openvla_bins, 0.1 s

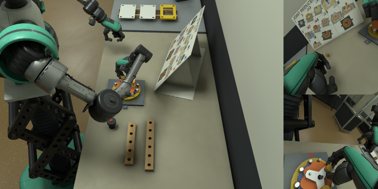R -86 -82 1439, -3 69 73, -73 -51 46, 11, tips 12 33 124, 25 60 125, 6 58 125, -10 40 63, -21 39 57. L -143 -280 1600, 1 70 72, -100 -3 3, 11, tips 17 -28 106, 17 -66 108, 6 -44 74, -10 -40 66, -21 -39 59. Base. Camera 1051, 0 -70 -72

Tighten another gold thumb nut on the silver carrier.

128 128 128 128 157 157 0 129 128 128 128 128 128 128 128 128 128 128 128 128 128 128 128 128 128 128 128 128 29 128 128 128 128 128 128 128 128 128 128 128 128 128 128 128 128 128 128
